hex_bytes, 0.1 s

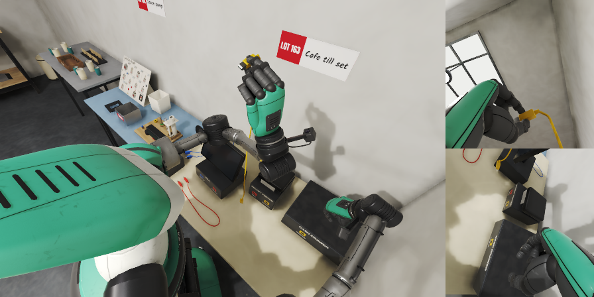R 400 663 267, 32 93 -15, -42 29 86, 15, tips 15 25 124, 15 68 125, 6 44 75, -10 40 66, -22 39 60. L 57 177 386, -48 -41 78, -7 90 43, 2, tips 16 -34 124, 16 -57 125, 7 -45 63, -10 -43 56, -22 -42 51. Base. Camera 963, 2 74 68, 100 -2 0

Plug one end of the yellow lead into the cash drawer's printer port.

800800800800800800D648008008008008008008008008008008008008008008007C78507968788467E3FFF800800800800800800800800800800800800800800800800800800
